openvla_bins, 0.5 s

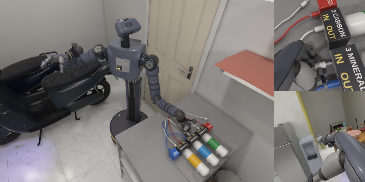R -543 -144 980, -16 92 -36, -93 -26 -25, 96, tips 15 -12 123, 21 106 124, 4 106 125, -13 107 122, -28 104 102. L 386 334 1176, 4 97 26, -68 22 -70, 3, tips 17 -33 106, 18 -58 109, 7 -45 63, -10 -43 56, -22 -42 51. Camera 1058, 1 -74 -67

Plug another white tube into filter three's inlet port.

128 128 128 128 128 128 255 128 128 128 128 128 128 128 128 128 128 128 128 128 128 128 131 131 125 128 128 128 0 128 128 128 128 128 128 128 128 128 128 128 128 128 128 128
